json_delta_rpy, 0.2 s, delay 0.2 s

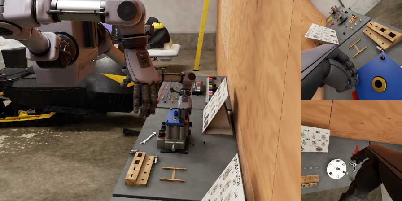R 377 -456 1452, -40 23 -89, 71 -54 -46, 96, tips 15 -12 123, 26 105 124, 5 106 125, -16 106 122, -40 102 103. L 434 498 990, 2 0 -100, 1 100 0, 6, tips 16 -36 124, 22 -59 125, 5 -56 125, -12 -42 56, -28 -40 51. Base. Camera 559 -1317 1753, -15 93 -33, 99 16 -2

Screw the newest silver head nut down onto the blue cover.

{"left": {"position": {"x": 0.0, "y": 1.0, "z": -1.1}, "rotation": {"roll": 0.0, "pitch": -0.1, "yaw": 8.7}, "grip": 0.12, "thumb": {"thumb_x": 0.2, "thumb_y": 3.1, "thumb_z": 0.3}, "index": {"index_x": 0.0, "index_y": -2.3, "index_z": 0.4}, "middle": {"middle_x": 0.0, "middle_y": -2.3, "middle_z": -0.4}}}
